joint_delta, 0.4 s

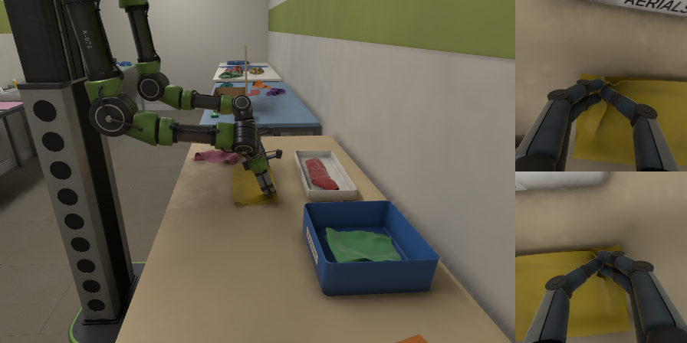R joints -4 -1 84 43 -65 74, 530 -121 32, 38 0 -93, 0 -100 0, 0, tips 0 -7 144, 12 4 144, -12 4 145. L joints -5 -2 85 43 -65 74, 526 120 32, 37 0 -93, 0 -100 0, 0, tips 0 8 144, 12 -5 145, -12 -6 145. Torso joints 732. Base. Camera 442 -1074 524, 5 91 -40, 100 -5 0

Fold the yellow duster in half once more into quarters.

R509499501502494492533t500481502i500520502m500520502 L510499500502494492532t500517501i500482501m500481502 B500500500
